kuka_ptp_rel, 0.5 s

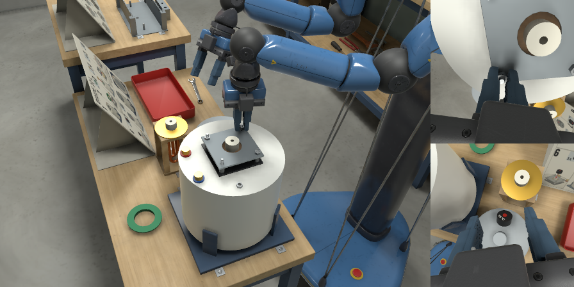R joints 27 -7 116 22 -85 -41, 464 -323 1013, 51 15 -85, 28 -96 0, 56. L joints -38 27 77 0 -103 102, 485 -102 1009, 0 0 -100, 90 -43 0, 12. Torso joints 836. Base. Camera 955 527 1691, -38 -61 -69, -85 52 1

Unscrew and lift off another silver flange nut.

R: PTP_REL {A1 0.01, A2 -0.07, A3 0.11, A4 0.01, A5 -0.01, A6 -0.01}
L: PTP_REL {A1 0.05, A2 -0.16, A3 0.34, A4 0.14, A5 -0.16, A6 60.73}
L: GRIP(0.0)
